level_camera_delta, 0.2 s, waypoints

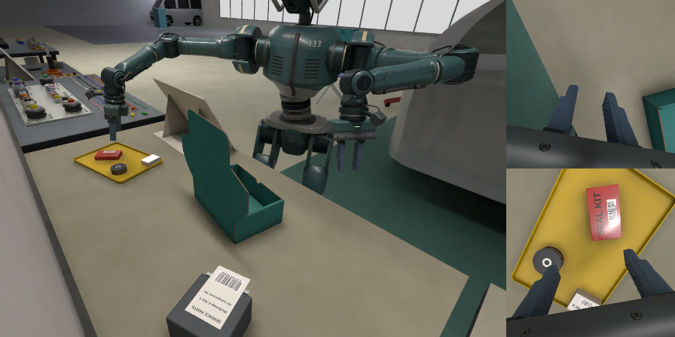R -514 429 970, -17 98 -2, -21 -2 98, 78. L 261 351 622, 4 97 -23, -99 2 -12, 32. Base. Camera 554, 2 51 86, 100 -3 0

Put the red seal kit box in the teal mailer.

R478518521499509503500 L500500500 B500500500
